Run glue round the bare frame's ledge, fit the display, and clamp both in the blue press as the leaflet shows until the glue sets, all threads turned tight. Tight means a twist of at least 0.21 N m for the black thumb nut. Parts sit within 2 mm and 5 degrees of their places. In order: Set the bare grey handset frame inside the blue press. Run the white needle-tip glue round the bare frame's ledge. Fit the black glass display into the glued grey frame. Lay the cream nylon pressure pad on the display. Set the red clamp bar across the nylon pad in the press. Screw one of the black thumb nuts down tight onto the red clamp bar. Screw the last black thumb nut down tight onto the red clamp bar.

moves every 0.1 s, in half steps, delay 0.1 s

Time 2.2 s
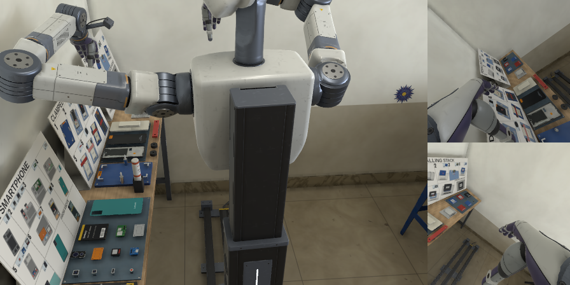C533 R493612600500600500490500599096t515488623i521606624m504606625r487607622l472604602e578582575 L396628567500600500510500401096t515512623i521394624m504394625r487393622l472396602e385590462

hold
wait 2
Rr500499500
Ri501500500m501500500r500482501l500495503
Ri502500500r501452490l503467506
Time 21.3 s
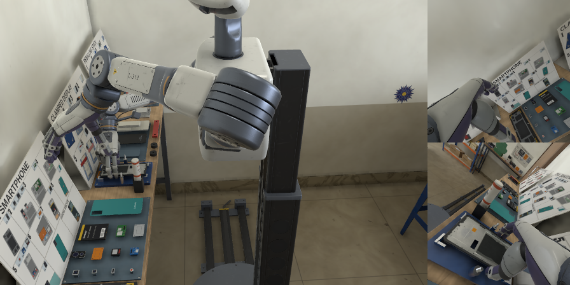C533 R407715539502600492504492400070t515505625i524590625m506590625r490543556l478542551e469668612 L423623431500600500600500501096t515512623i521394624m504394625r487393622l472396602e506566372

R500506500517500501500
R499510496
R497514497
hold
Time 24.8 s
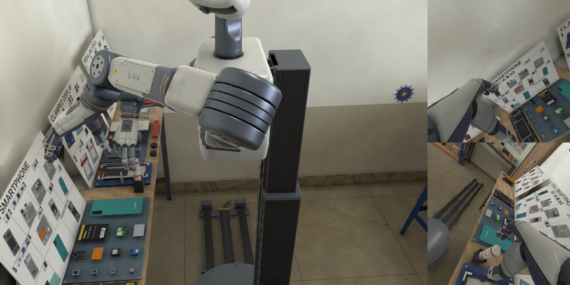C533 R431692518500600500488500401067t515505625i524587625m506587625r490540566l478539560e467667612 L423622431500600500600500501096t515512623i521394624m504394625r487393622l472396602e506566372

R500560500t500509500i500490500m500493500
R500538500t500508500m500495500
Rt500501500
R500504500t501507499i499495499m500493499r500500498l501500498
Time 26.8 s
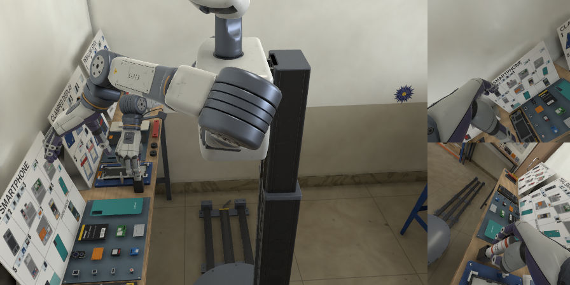C533 R431699518500600500488500401016t515531624i525562625m506562625r490540560l479540554e469668612 L423622431500600500600500501096t515512623i521394624m504394625r487393622l472396602e506566372

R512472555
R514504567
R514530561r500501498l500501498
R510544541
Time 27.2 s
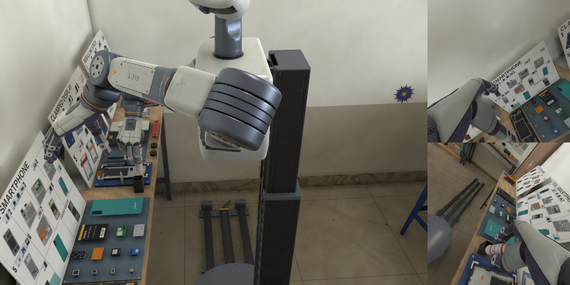C533 R433694527499600498489498401019t517531624i525565626m506565626r490541558l479541552e476660621 L423623431500600500600500501096t515512623i521394624m504394625r487393622l472396602e506566372

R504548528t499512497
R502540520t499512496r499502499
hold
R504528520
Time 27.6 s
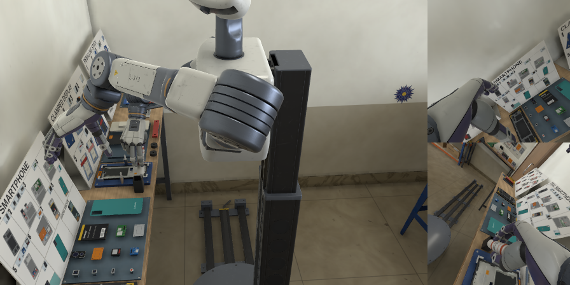C533 R433698529498600495488495401021t517535623i526571626m505571627r490542556l478542551e480659623 L423623430500600500600500502096t515512623i521394624m504394625r487393622l472396602e506565372

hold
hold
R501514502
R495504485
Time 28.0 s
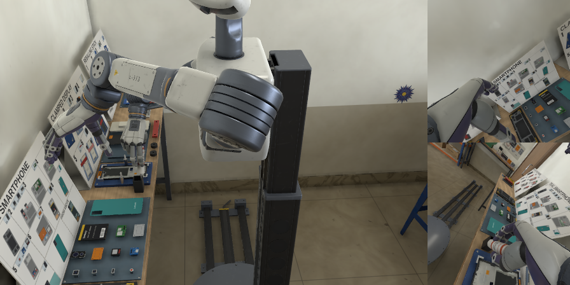C533 R433698529498600494488494401021t517535623i526571626m505571627r490543556l478542551e479660623 L423623431500600500600500501096t515512623i521394624m504394625r487393622l472396602e506566372

R490504472
R485506465
R488506460t501514496i497489497m500489496
R494506458
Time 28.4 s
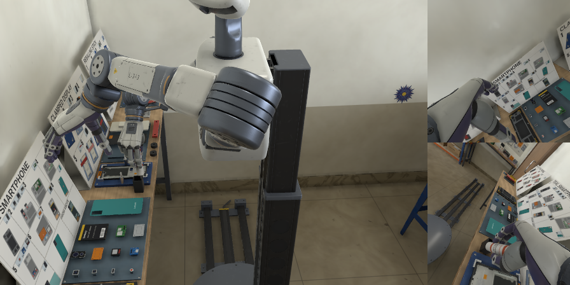C533 R432698525500600498488498401018t515532624i525565626m506564626r490543556l478542551e474664618 L423622432500600500600500501096t515512623i521394624m504394625r487393622l472396602e506566372

R497508463i498493498m500494498
R499506467
R499502475
R501500483
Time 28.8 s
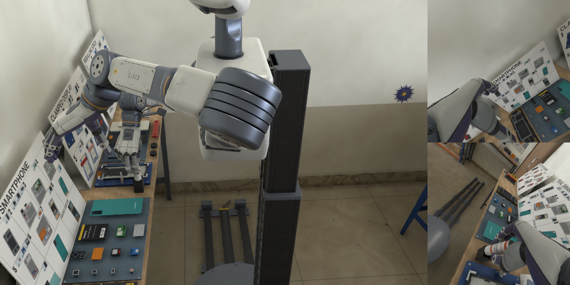C533 R431699518500600500488500401016t515533624i524564626m506564626r490543556l478542551e469669611 L423622431500600500600500501096t515512623i521394624m504394625r487393622l472396602e506565372

R501498496t503515495
R501496504
R500496506
R499498504
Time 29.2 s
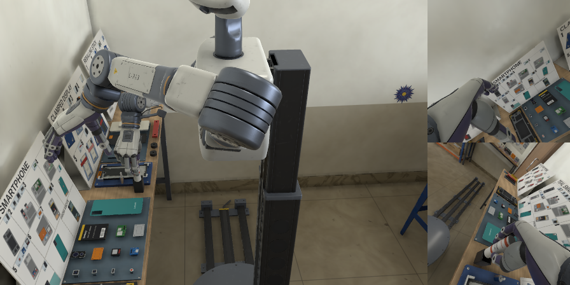C533 R431699516500600500488500401015t516534623i524565626m506564626r490543556l478542551e468670610 L423622431500600500600500501096t515512623i521394624m504394625r487393622l472396602e506566372

hold
hold
hold
R500486500
R500470500
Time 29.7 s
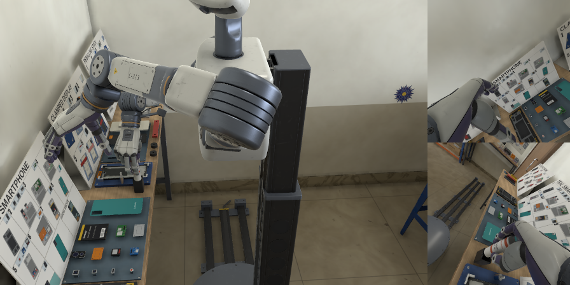C533 R431698517500600500488500401016t516534623i524565626m506564626r490543556l478542551e468669611 L423622431500600500600500501096t515512623i521394624m504394625r487393622l472396602e506566372

R500458500
R502456499
R502464508
R504476520499500502500i499493499m500494498
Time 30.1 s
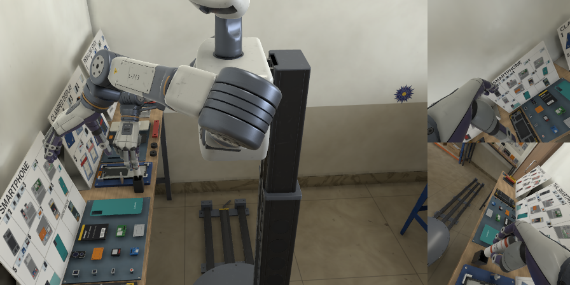C533 R431690517500600500488500401016t516534623i524565626m506564626r490543556l478542551e465667611 L423622431500600500600500501096t515512623i521394624m504394625r487393622l472396602e506566372

R507492544497500503500
R512506563493500506500
R514528569493500506500
R512548561495500506500
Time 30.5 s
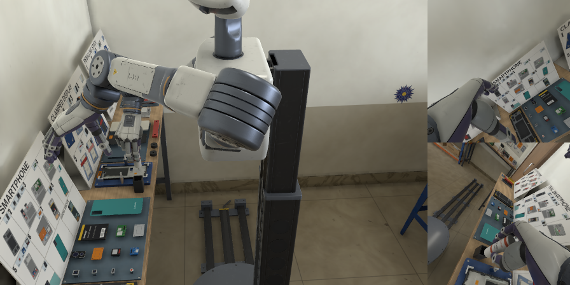C533 R432689526497600497488497401016t517534623i525565626m506564626r490543556l478542551e475660622 L423623431500600500600500501096t515512623i521394624m504394625r487393622l472396602e506566372

R508554539497500503500
R502548520t501515495
R500528506
R501512502
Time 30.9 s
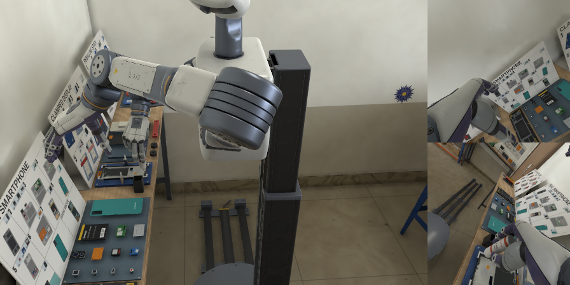C533 R434699533495600495489494401016t517534623i525565626m506564626r490543556l478542551e483657626 L423622431500600500600500501096t515512623i521394624m504394625r487393622l472396602e506566372

hold
R502500499
hold
R498504501498500499500
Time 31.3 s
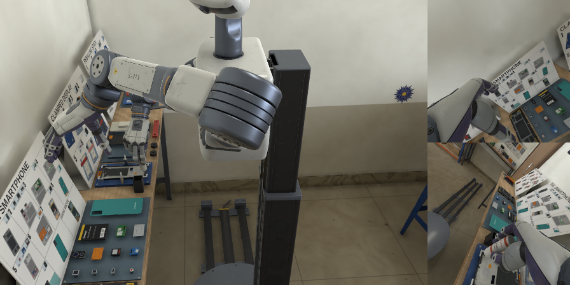C533 R434700533495600495489494401016t517534623i525565626m506564626r490543556l478542551e483657626 L423622431500600500600500501096t515512623i521394624m504394625r487393622l472396602e506566372

R498512501495500497500
R490514501495500497500
R473508500
R458502498
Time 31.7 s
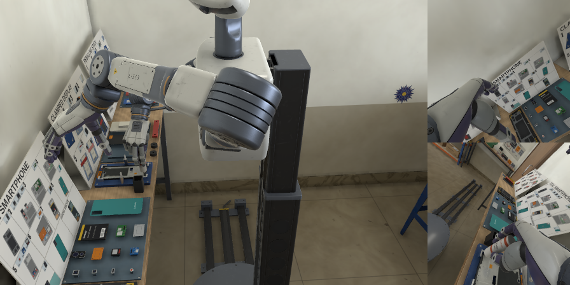C533 R433702533496600492489492401016t517534623i525565626m506564626r490543556l478542551e483658625 L423622431500600500600500501096t515512623i521394624m504394625r487393622l472396602e506566372

R449500496
R451500496
R451498498
R453498497
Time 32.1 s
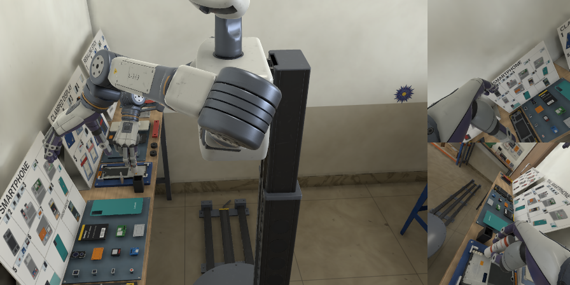C533 R424702532497600492489492401016t517534623i525566626m506564626r490543556l478542551e478661622 L423623431500600500600500501096t515512623i521394624m504394625r487393622l472396602e506565372

R451500498
R451500498
R451500498
R453500497
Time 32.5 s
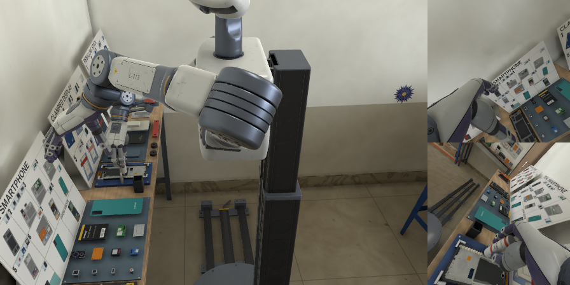C533 R415702532496600492489492401016t517534623i525566626m506564626r490543556l478542551e472663618 L423622431500600500600500501096t515512623i521394624m504394625r487393622l472396602e506565372

R453500497
R451498498
R451500498
R451500498
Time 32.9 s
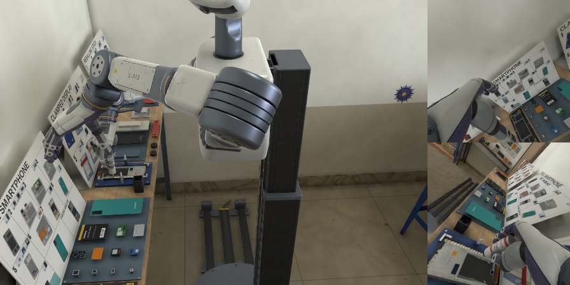C533 R405702531496600492489492401016t517534623i525566626m506564626r490543556l478542551e466665613 L423622431500600500600500501096t515512623i521394624m504394625r487393622l472396602e506565372

R451500498
R462498507
R478498523
R492498536
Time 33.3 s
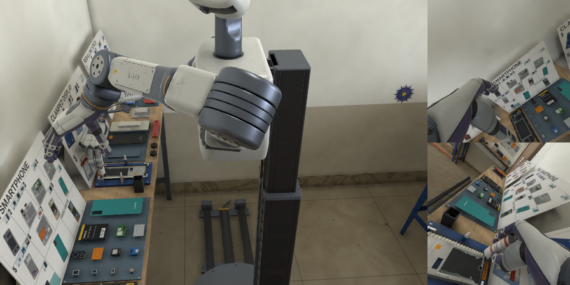C533 R395702532497600492489492401016t517534623i525566626m506564626r490543556l478542551e461665609 L423623431500600500600500501096t515512623i521394624m504394625r487393622l472396602e506565372

R498500544
R500500544
R498500542
R497500540
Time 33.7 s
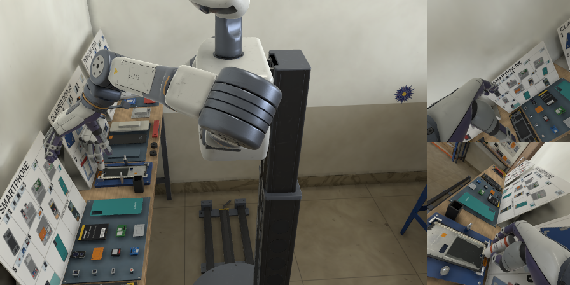C533 R395701540496600492489492401016t517534623i525566626m506564626r490543556l478542551e464663613 L423622431500600500600500501096t515512623i521394624m504394625r487393622l472396602e506566372

R497502540
R510500533
R527500519
R544500508499500498500
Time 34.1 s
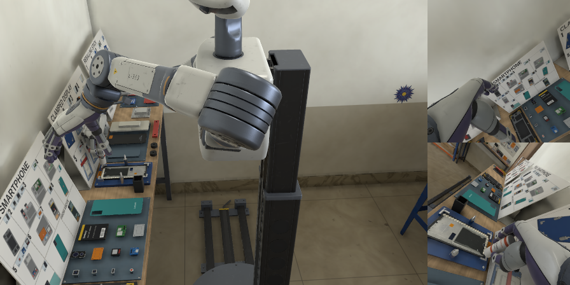C533 R395702547496600492489492401016t517534623i525566626m506564626r490543556l478542551e466662616 L423623431500600500600500501096t515512623i521394624m504394625r487393622l472396602e506566372

R549500502
R549500502
R549500502
R549500502
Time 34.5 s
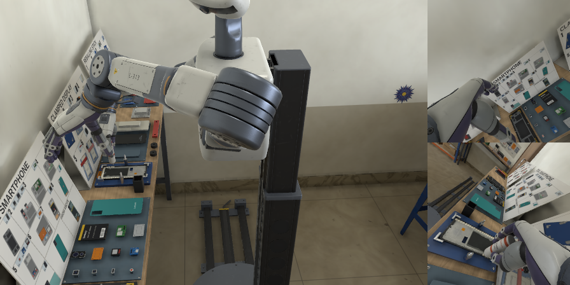C533 R405702548497600492488492401016t517534623i525566626m506564626r490543556l478542551e474659622 L423622431500600500600500501096t515512623i521394624m504394625r487393622l472396602e506566372

R549500502
R549500502
R549500502
R547500503
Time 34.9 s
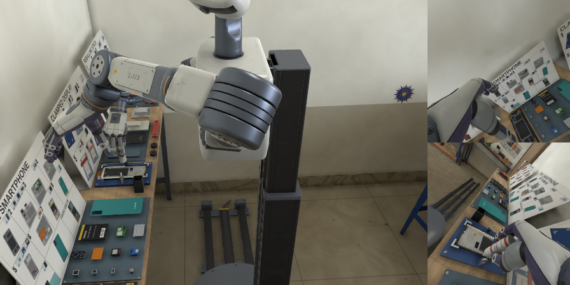C533 R415702549497600492488492401016t517534623i525566626m506564626r490543556l478542551e481655626 L423622431500600500600500501096t515512623i521394624m504394625r487393622l472396602e506566372

R549500502
R549500502
R549500502
R549500502
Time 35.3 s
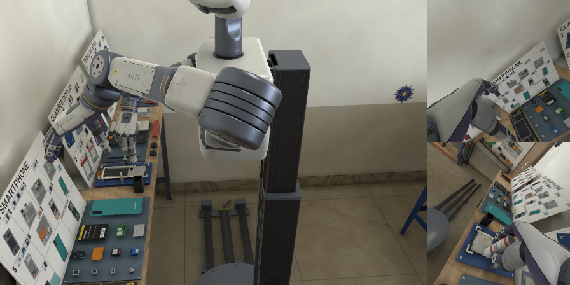C533 R423702549497600492489492401016t517534623i525566626m506564626r490543556l478542551e486651629 L423622431500600500600500501096t515512623i521394624m504394625r487393622l472396602e506566372

R549500502
R537500491
R521500471
R509500452
